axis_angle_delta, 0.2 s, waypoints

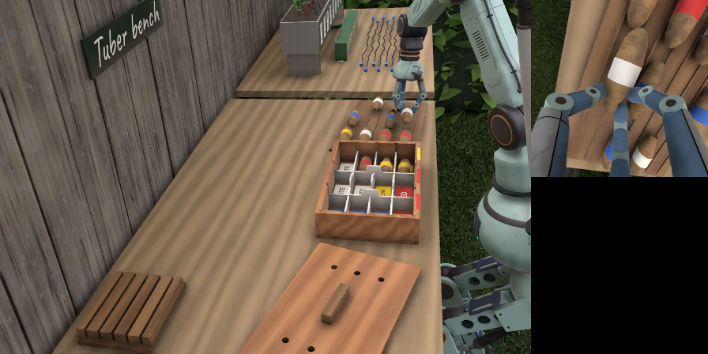R 303 -286 66, 0 22 -98, 100 0 0, 22, tips 0 -26 149, 15 10 147, -11 8 148. Base. Camera -30 1435 846, 38 -77 -50, -91 -40 -9

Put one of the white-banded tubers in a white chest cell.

position: 1.4 4.9 2.4; rotation: -0.55 -0.77 0.34 6.7; gripper: 0.7; thumb: 0.0 1.8 -0.8; index: -0.6 -1.2 -0.5; middle: 0.5 -1.2 -0.4
base: 0.0 0.0 0.0
